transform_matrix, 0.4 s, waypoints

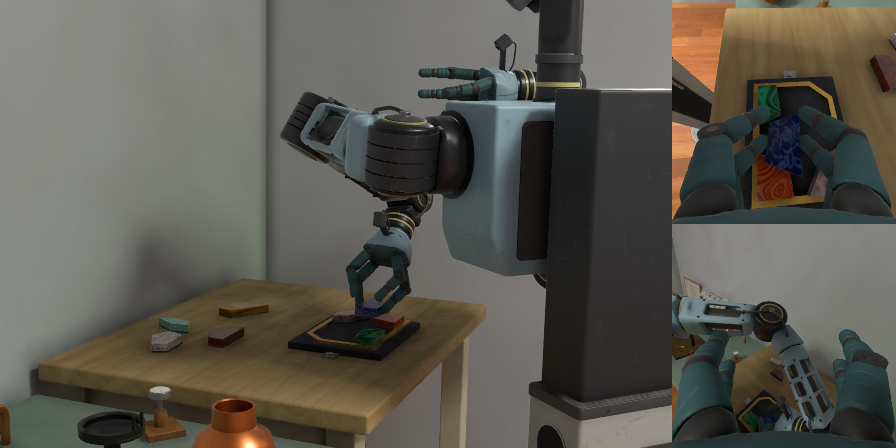R 334 31 427, 22 97 -7, 95 -20 23, 112, tips 19 -66 131, 19 66 131, -19 66 131, -19 -66 131. L 381 123 75, -42 55 -72, 78 62 2, 29, tips 19 23 131, 19 -23 131, -19 -25 131, -19 25 131. Base. Camera -1039 833 464, 90 -41 -16, -41 -91 1
right matrix: -0.206 0.953 0.223 0.334 0.119 -0.202 0.972 0.031 0.971 0.227 -0.072 0.427; gripper: 0.112; thumb: 0.019 -0.066 0.131; index: 0.019 0.066 0.131; middle: -0.019 0.066 0.131; ring: -0.019 -0.066 0.131
left matrix: -0.465 0.780 -0.417 0.381 0.554 0.625 0.550 0.123 0.690 0.025 -0.723 0.075; gripper: 0.029; thumb: 0.019 0.023 0.131; index: 0.019 -0.023 0.131; middle: -0.019 -0.025 0.131; ring: -0.019 0.025 0.131
base: 0.000 0.000 0.000

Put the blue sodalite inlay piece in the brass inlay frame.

right matrix: -0.207 0.953 0.223 0.334 0.119 -0.201 0.972 0.031 0.971 0.228 -0.072 0.427
left matrix: -0.524 0.689 -0.501 0.364 0.494 0.725 0.481 0.117 0.694 0.004 -0.720 0.066; middle: -0.019 -0.009 0.126; ring: -0.019 0.008 0.126
